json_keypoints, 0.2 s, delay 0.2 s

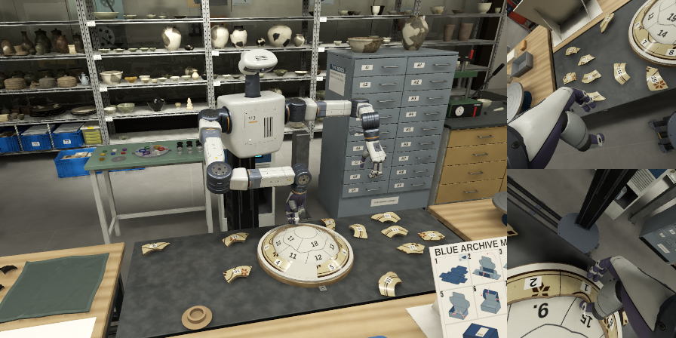R 448 -7 56, 41 -13 -91, -87 25 -42, 48, tips 14 15 124, 24 78 125, 6 78 125, -10 41 61, -22 39 56. L 447 368 213, -34 1 -94, -94 0 34, 54, tips 15 -12 124, 24 -81 125, 6 -81 126, -10 -40 66, -21 -39 59. Base. Camera 1514 -698 849, -83 39 -40, 44 90 -2
{"right": {"points": [399.6, 8.4, 164.6, 477.6, -15.2, 70.3, 418.8, 1.8, 41.6], "thumb": [14.4, 15.3, 124.2], "index": [24.3, 77.6, 125.4], "middle": [6.0, 78.4, 125.5], "ring": [-9.7, 40.8, 61.3], "little": [-21.6, 39.5, 56.4]}, "left": {"points": [487.5, 367.6, 325.6, 412.1, 368.3, 225.3, 481.2, 368.4, 200.2], "thumb": [14.7, -12.3, 124.3], "index": [24.0, -80.8, 125.3], "middle": [6.4, -81.1, 125.5], "ring": [-9.9, -40.2, 65.8], "little": [-21.1, -39.5, 59.4]}, "base": [0.0, 0.0, 0.000]}

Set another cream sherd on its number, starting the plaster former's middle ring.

{"right": {"points": [383.3, 5.8, 188.3, 461.6, -17.8, 94.1, 402.4, -0.8, 65.3], "thumb": [15.2, 15.4, 124.2], "index": [23.3, 78.6, 125.4], "middle": [6.0, 77.8, 125.5], "ring": [-9.7, 40.8, 63.3], "little": [-21.7, 40.1, 57.7]}, "left": {"points": [487.5, 367.6, 325.7, 411.9, 368.3, 225.4, 481.3, 368.4, 200.3], "thumb": [14.7, -12.6, 124.3], "index": [23.9, -80.4, 125.3], "little": [-20.8, -39.5, 59.5]}}
